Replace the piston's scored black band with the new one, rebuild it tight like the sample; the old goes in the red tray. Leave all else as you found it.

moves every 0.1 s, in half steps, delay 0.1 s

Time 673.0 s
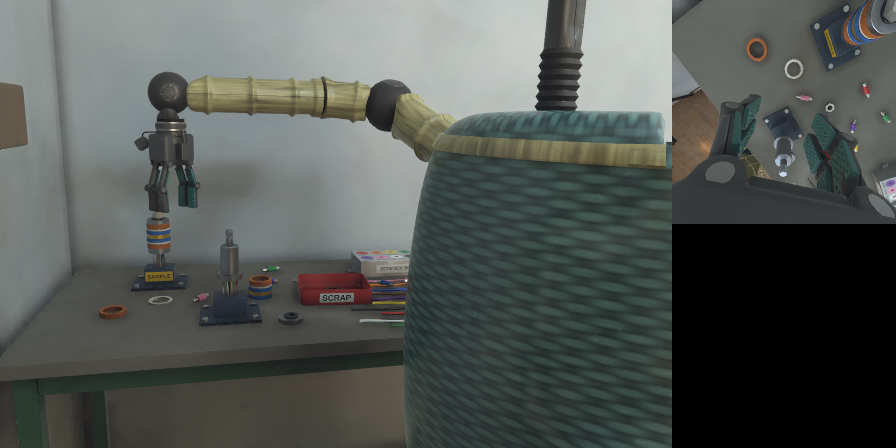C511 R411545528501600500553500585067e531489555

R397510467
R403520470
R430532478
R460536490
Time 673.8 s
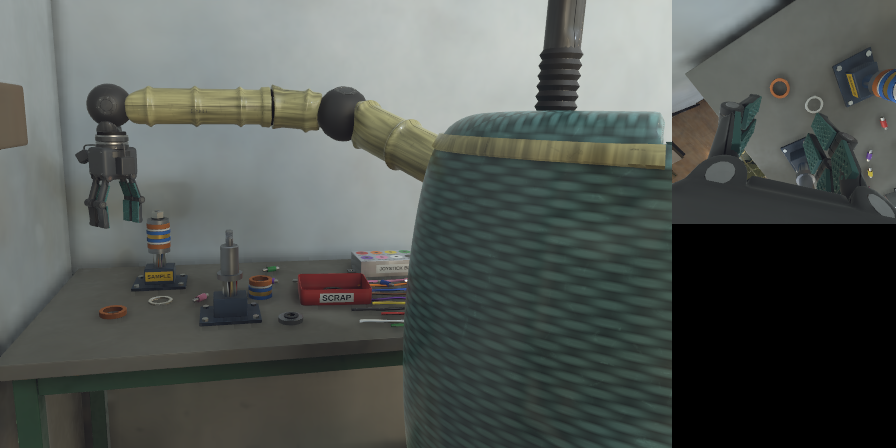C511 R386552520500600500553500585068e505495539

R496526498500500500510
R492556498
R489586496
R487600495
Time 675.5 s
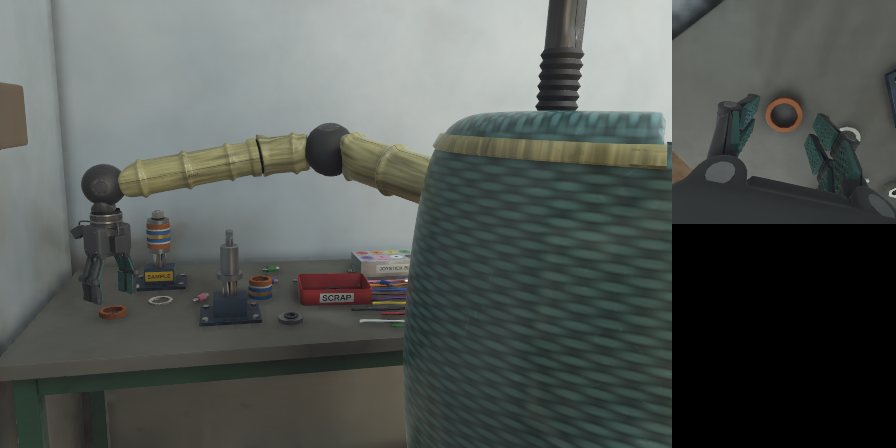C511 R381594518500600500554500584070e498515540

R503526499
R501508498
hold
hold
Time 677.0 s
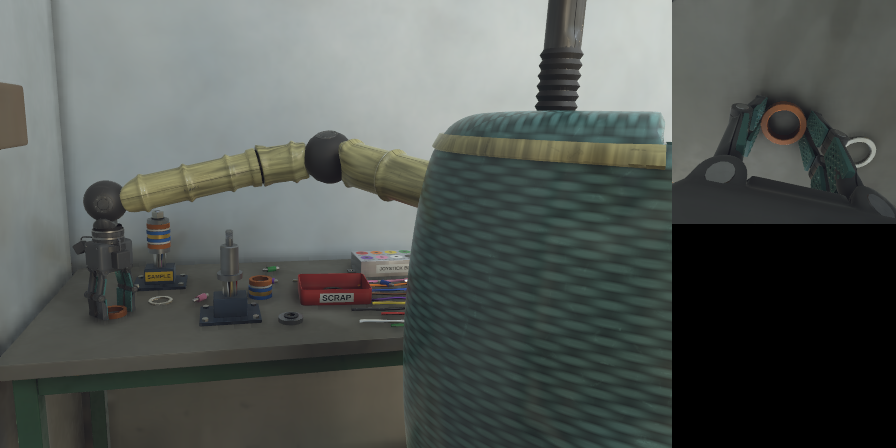C511 R381599518500600500554500584054e498517540

R501420498
R503406499
R500398500
R503396499
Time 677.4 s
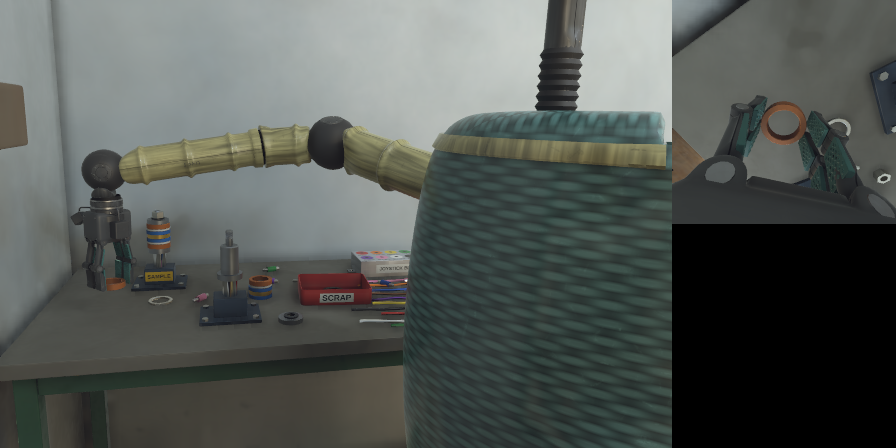C511 R382582518500600500554500584054e500510540

R514398499
R531404501
R555420503
R576436503
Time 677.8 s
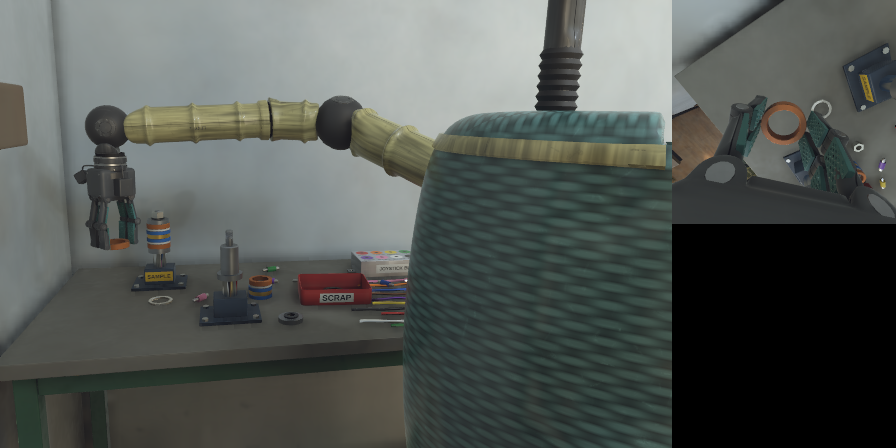C511 R389558518499600500554500584054e508497542

R591458504
R598476504
R603486504
R605490505
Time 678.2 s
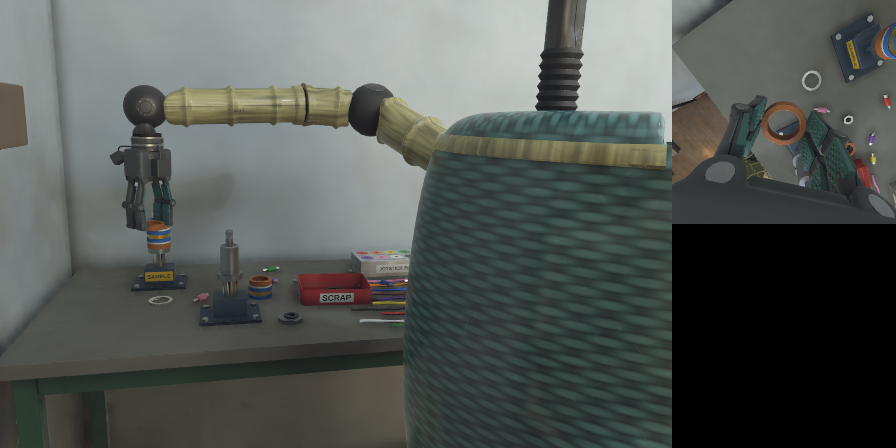C511 R407552518499600500554500584054e521492550

R605490505
R602490506
R600490505
R597490503
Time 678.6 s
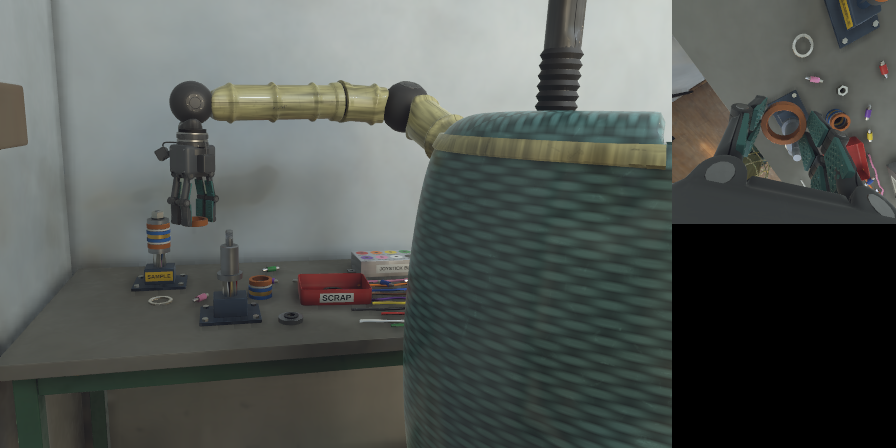C511 R430549519499600500554500584054e541489560

R579494502
R556496501
R527500501
R507500499
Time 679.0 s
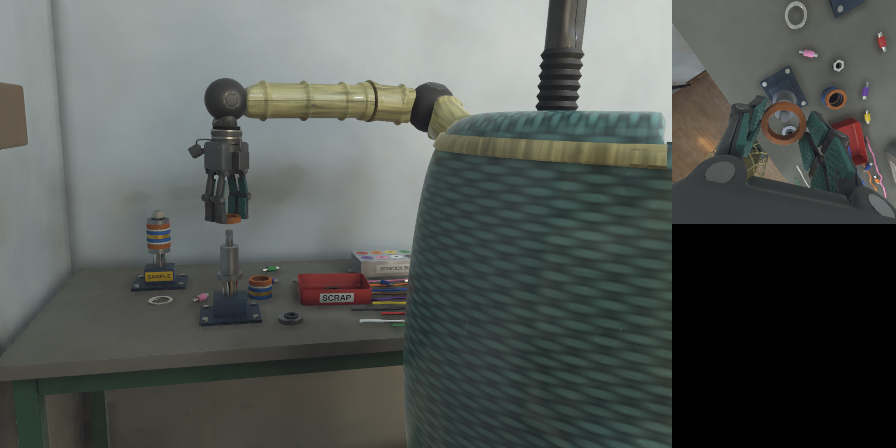C511 R445548520499600500554500584054e557489565

hold
hold
R500522500
R498544499
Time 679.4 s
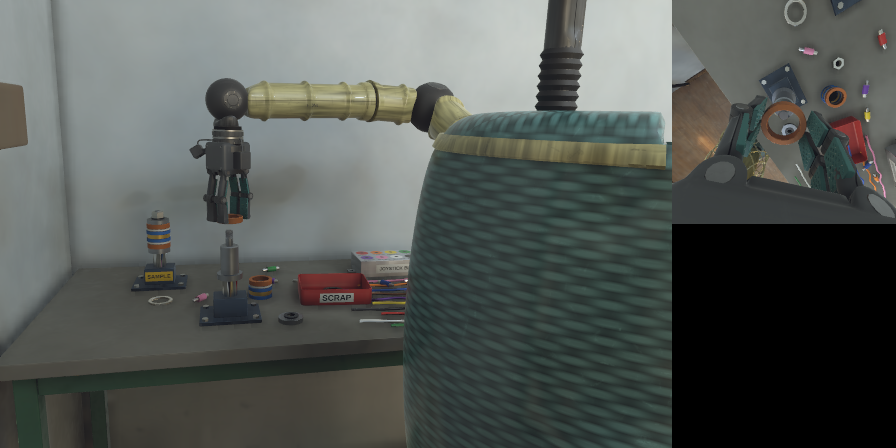C511 R445549520500600500554500584054e558490565

R498556499
R498556499
R500550500
R500544500
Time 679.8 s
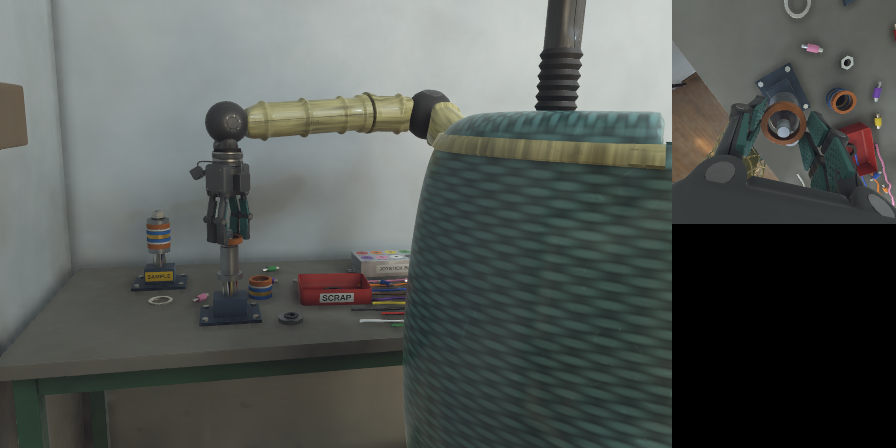C511 R445561520500600500554500584054e556494566

R501552498
R501560498
R500552500
R498536499
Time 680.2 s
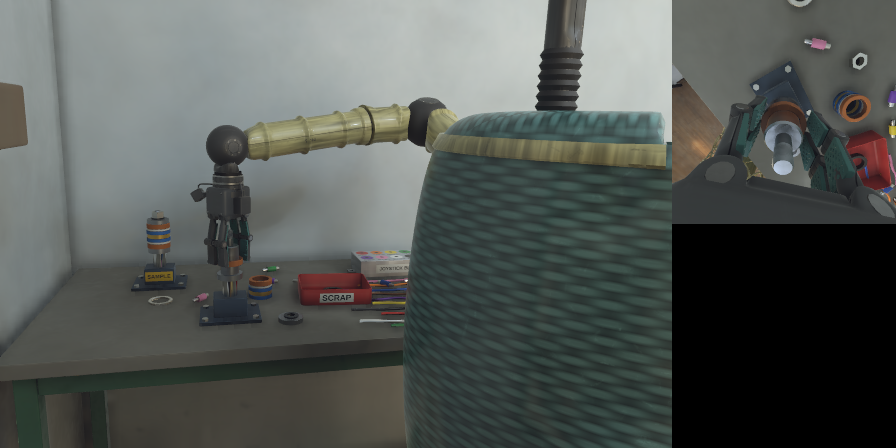C511 R445572520500600500554500584054e555498567

R500518500
R501506498
hold
hold
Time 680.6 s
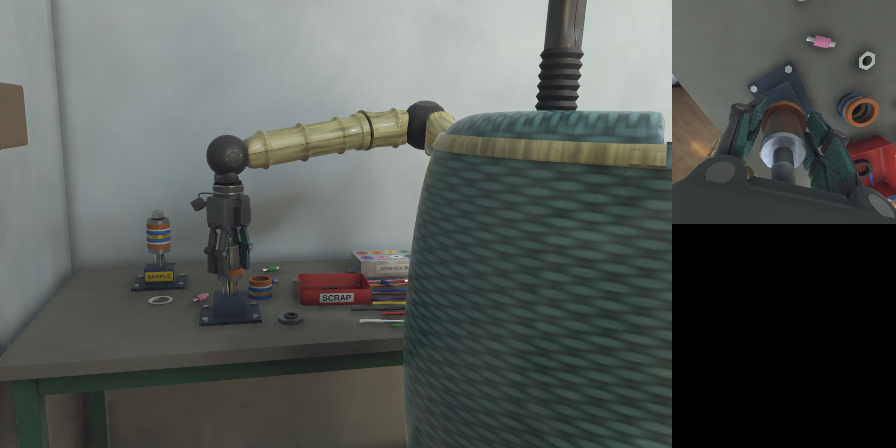C511 R445576520500600500554500584054e555500568

R500500500500498500513
hold
R500500500500500500500
hold
R499500497
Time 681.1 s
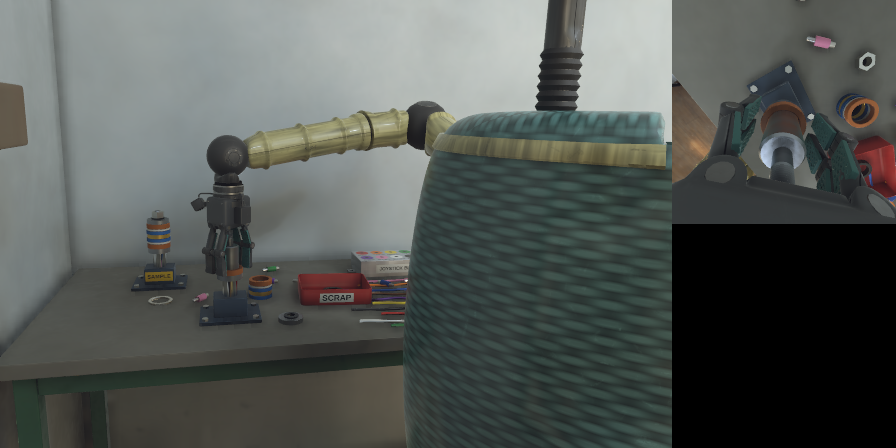C511 R445576520500600500553500585067e555500568

hold
hold
hold
R500474500
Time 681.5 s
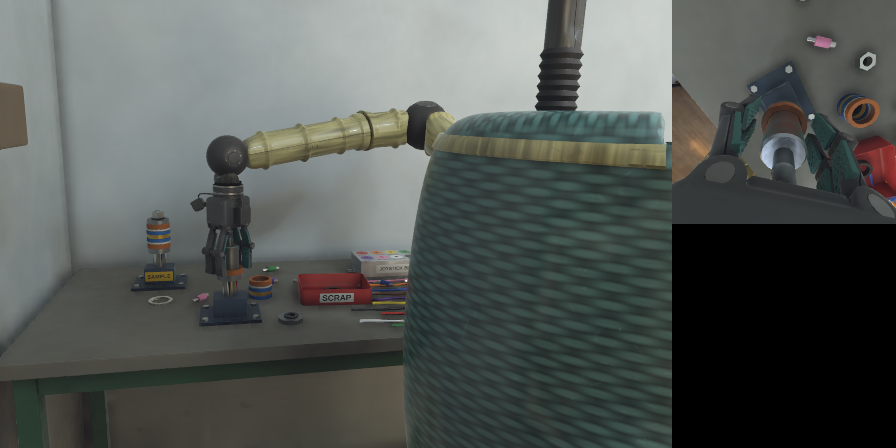C511 R445576520500600500553500585067e555500568

R500448500
R501422498
R499406497
R498404499
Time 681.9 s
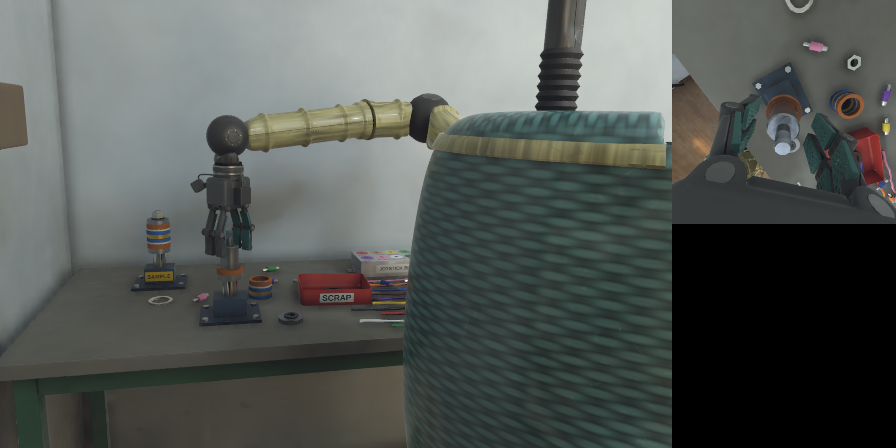C511 R445563520500600500553500585067e556496567

R492416502
R472444510
R450476521500500500511e463498489
R427502529e444508485
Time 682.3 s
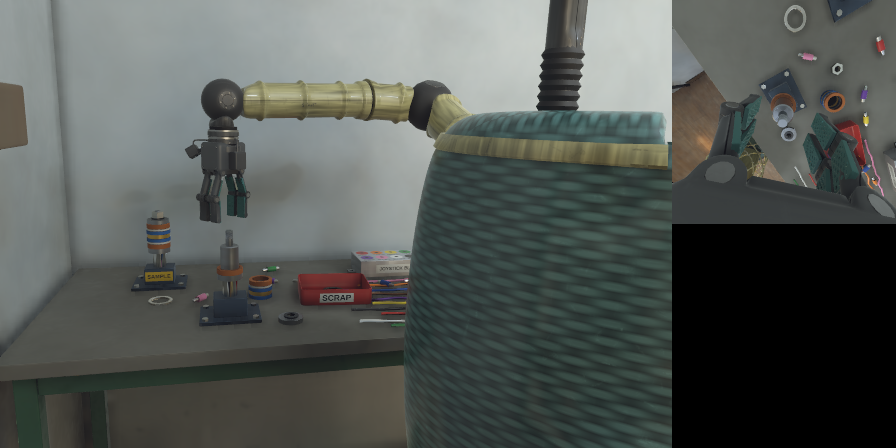C511 R441547522500600500553500585068e556488564

R414516537e431512480
R406518538
R406520538
R410528535502500501500
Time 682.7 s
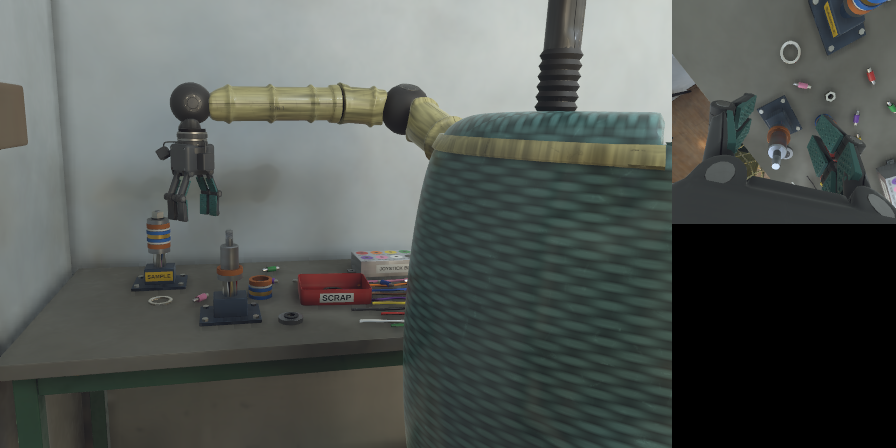C511 R422550530500600499553501585078e541491560

R415540535
R425558532
R440576526
R459590516
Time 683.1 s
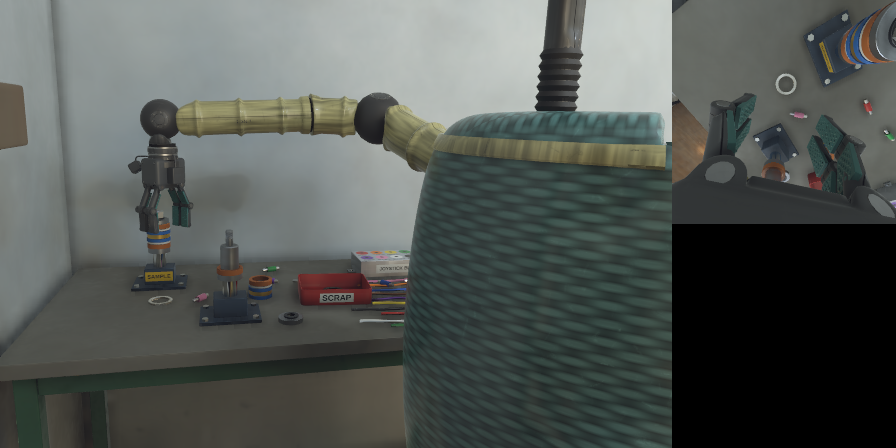C511 R405560538501600499553500585078e526496555

R477598508
R492602502
R500598500
R501578498
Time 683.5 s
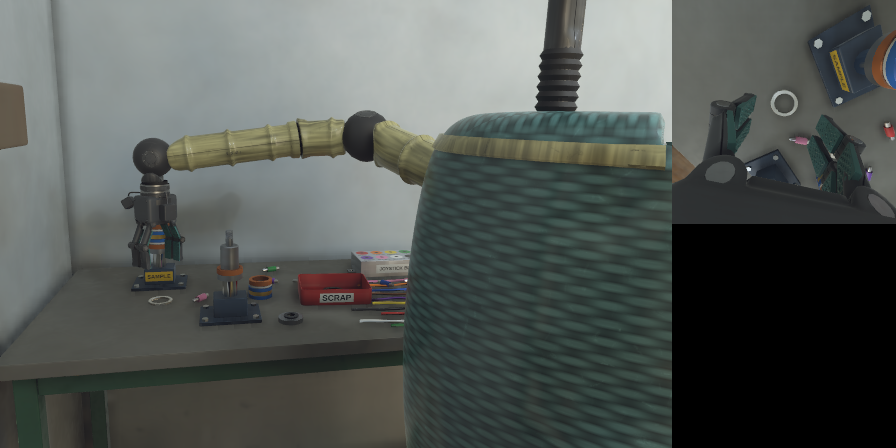C511 R400582540501600500553500585078e519507554

R501552498
R501526498
hold
hold
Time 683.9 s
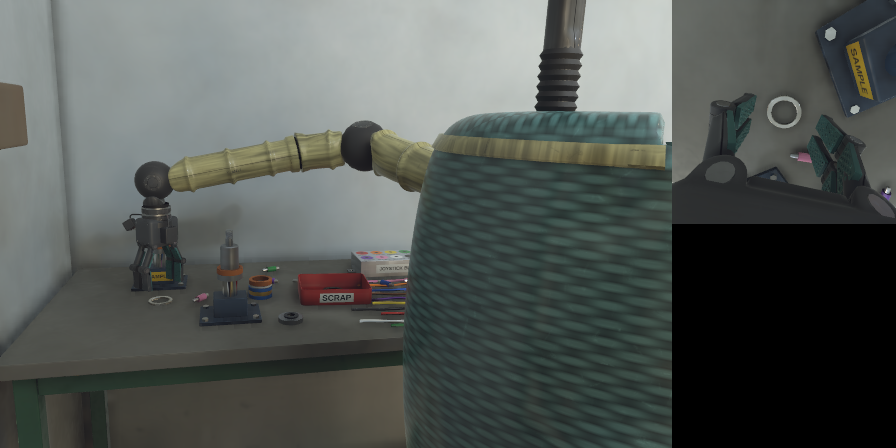C511 R400592540500600500553500585078e518512555

R500518500500500500490
R500538500
R500546500
R500538500
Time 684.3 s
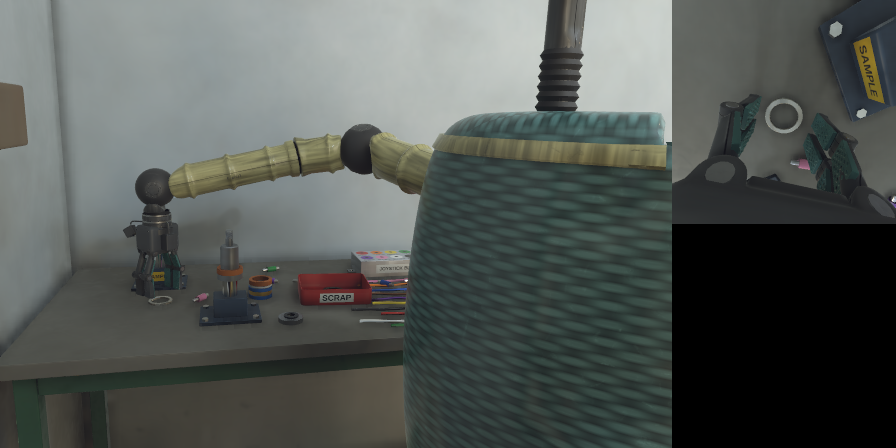C511 R400597540500600500553500585068e518514555

R501520498
hold
hold
hold
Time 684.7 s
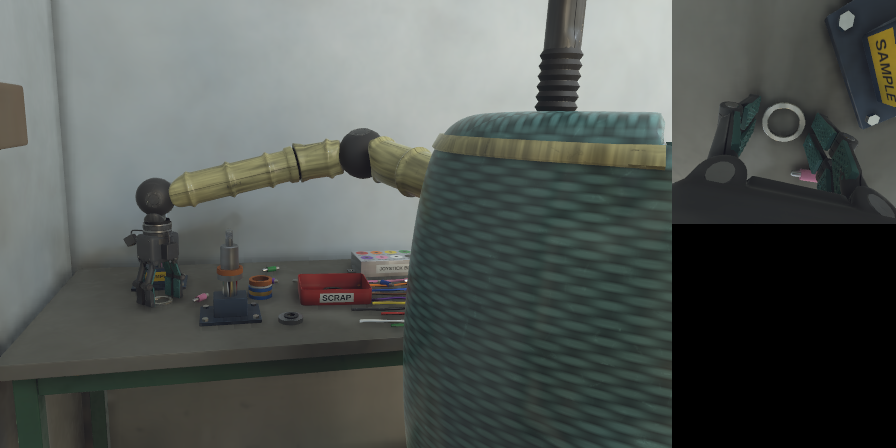C511 R400601540500600500553500585068e517517555

R498500499500500500480
hold
hold
hold
hold
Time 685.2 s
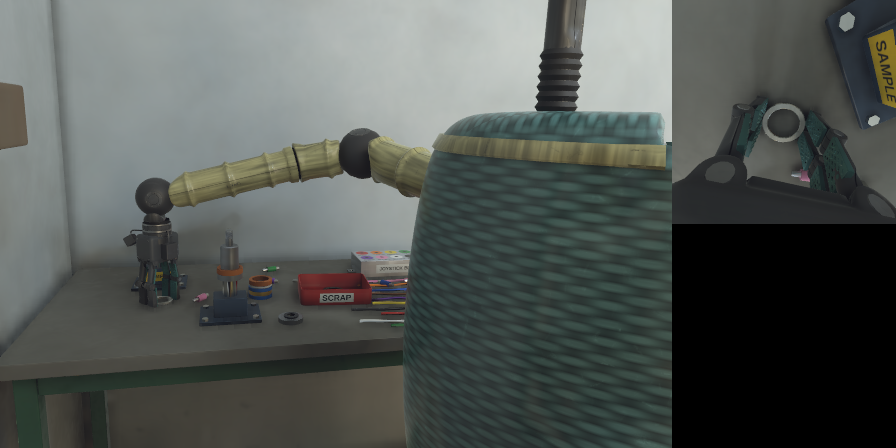C511 R400601540500600500553500585052e517517555

hold
R501476498
R501450498
R500422500
R500406500
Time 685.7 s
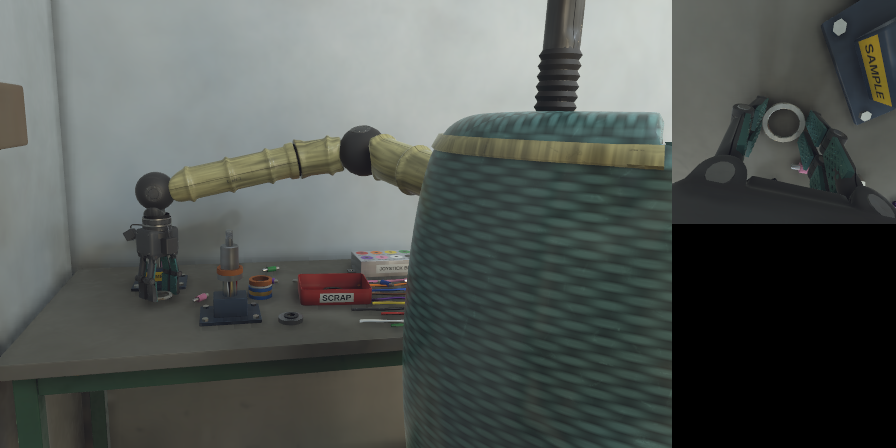C511 R400594539500600500553500585052e519512555

R501398498
R502398496
R510400494
R522406489
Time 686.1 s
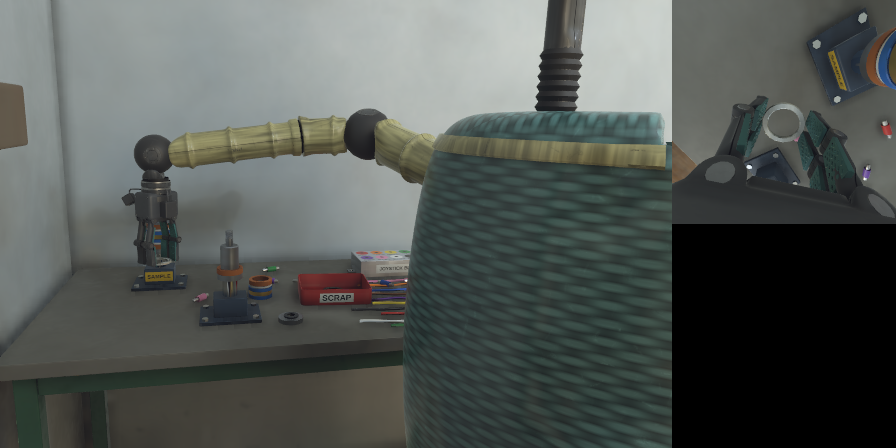C511 R400575539500600500553500585052e520504554

R542416482
R562430475
R579450468
R586468463
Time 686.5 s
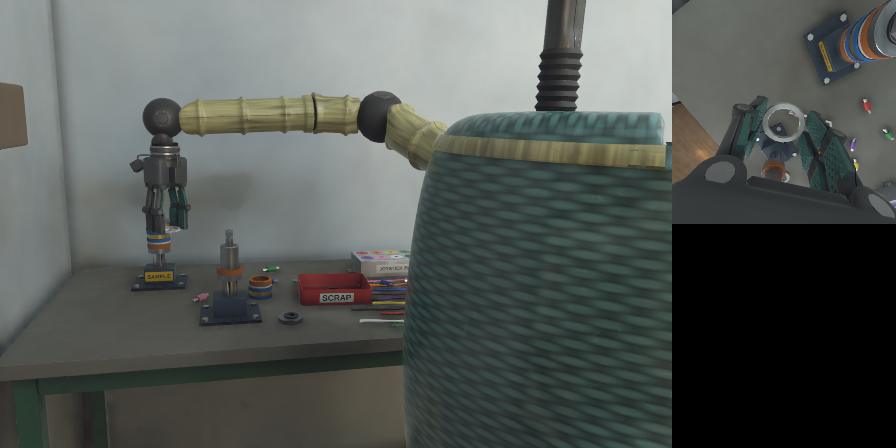C511 R409556536499600500553500585052e529494556

R590480460
R593486460
R592488461
R586488463
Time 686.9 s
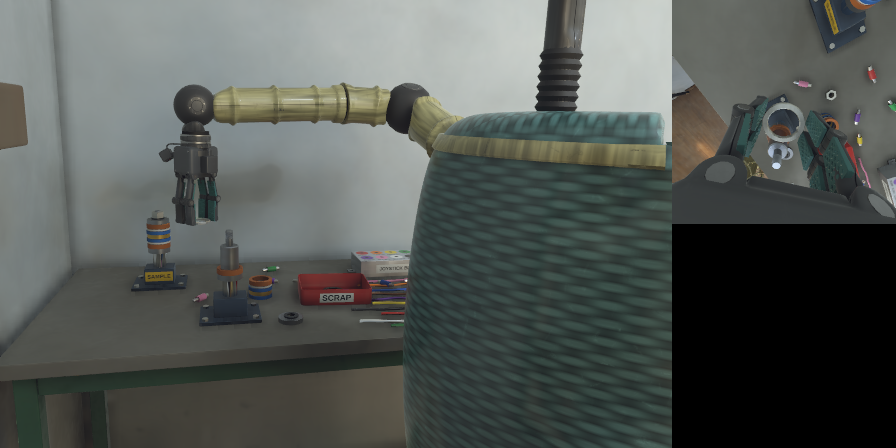C511 R429550527499600500553500585052e545490561

R569492469
R548496479
R525498488
hold
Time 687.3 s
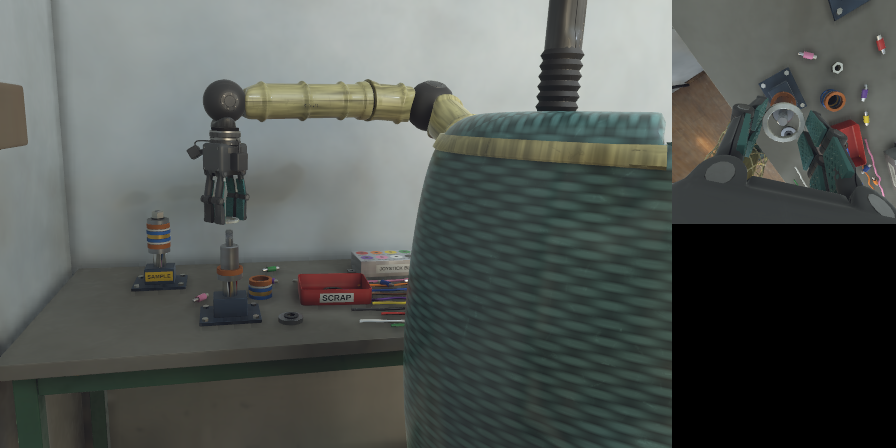C511 R444548520499600500553500585052e557488564

hold
hold
hold
hold
R498520499
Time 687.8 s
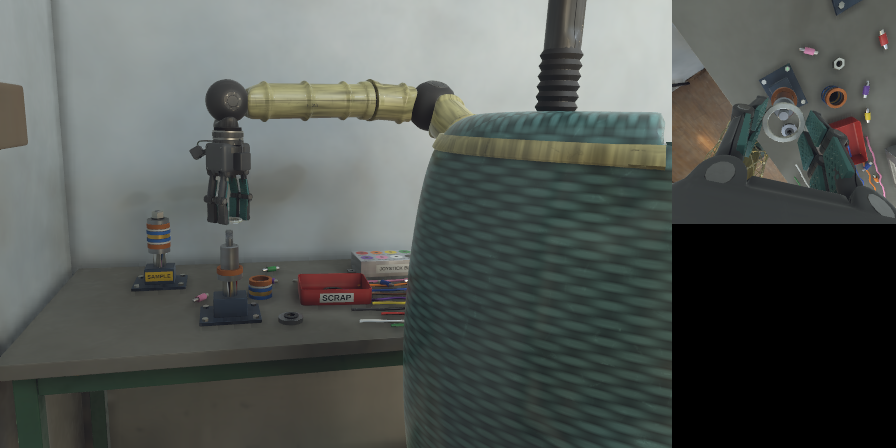C511 R445548520500600500553500584052e558488564

R498540499e495522509
R498552499
R500554500
R501546498
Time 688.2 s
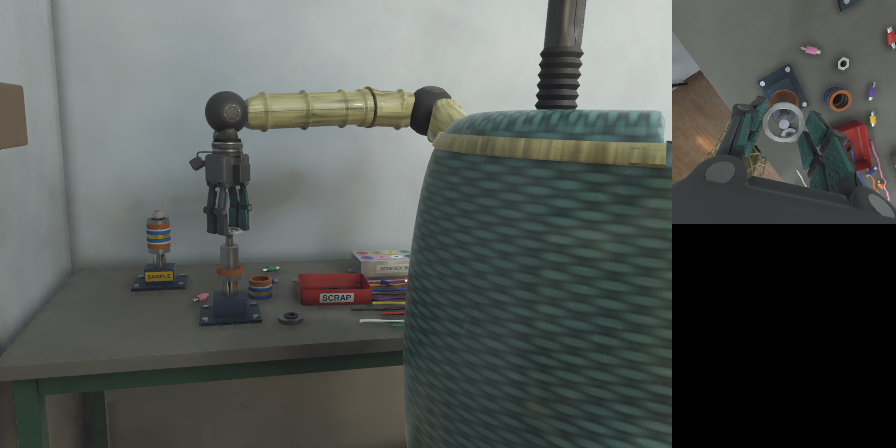C511 R445557520500600500553500585052e556493566

R498536499
R500542500
R500552500
R500546500
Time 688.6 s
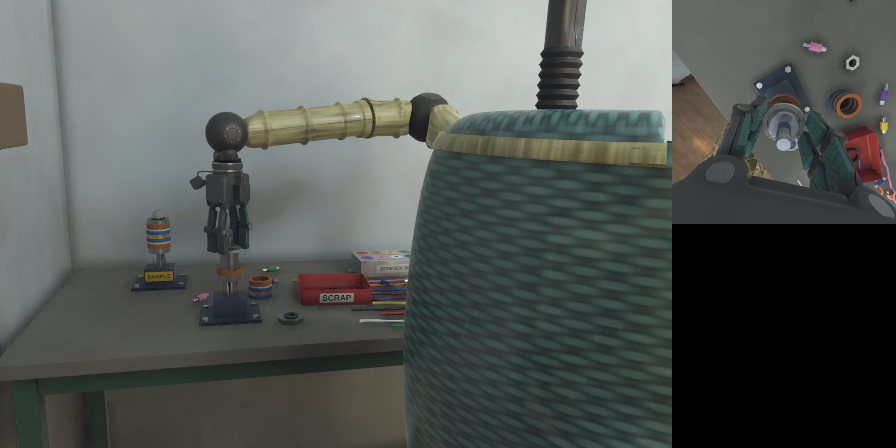C511 R445566520500600500553500585052e556496567

R501532498
R499516497
hold
hold
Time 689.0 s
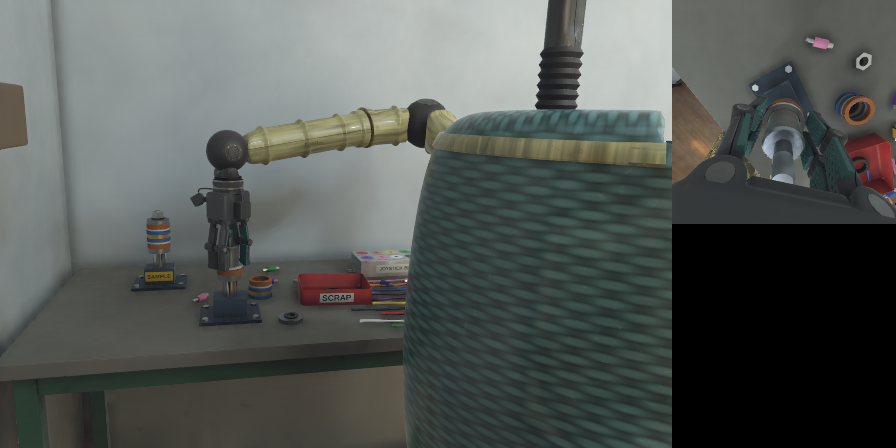C511 R445573520500600500553500584052e555499567

hold
R500500500500500500514
hold
hold
hold
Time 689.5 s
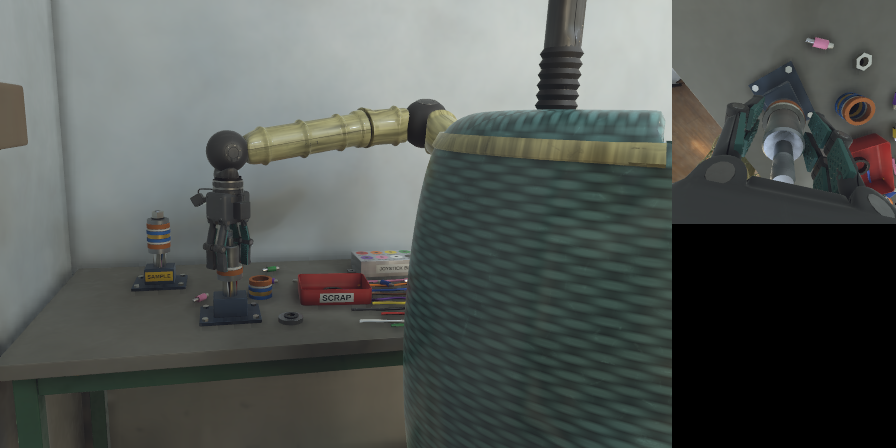C511 R445573520500600500553500585066e555499567

hold
hold
R501474498
R501448498
R501422498
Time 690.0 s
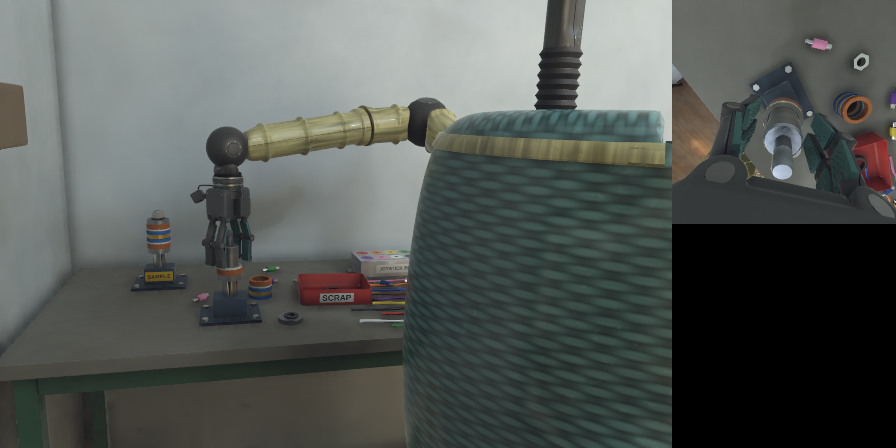C511 R445570520500600500553500585066e555498567

R500408500
R500410504
R505428512e512480495
R513462534e524500506
